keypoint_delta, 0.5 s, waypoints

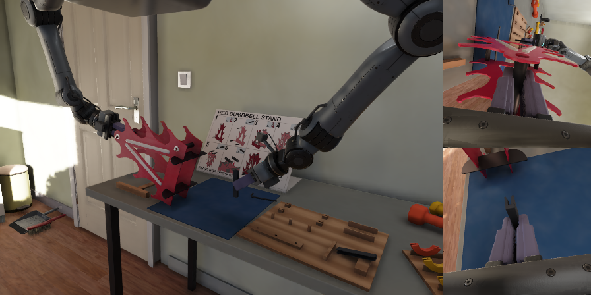R 65 301 788, -67 61 43, 54 0 84, 8. L -325 206 993, 89 30 -35, 26 -95 -17, 14. Base. Camera 400, 1 24 97, 100 -4 0

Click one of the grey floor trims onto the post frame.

R425535541475435526466434513 L503500500495512501503485496 B500500500
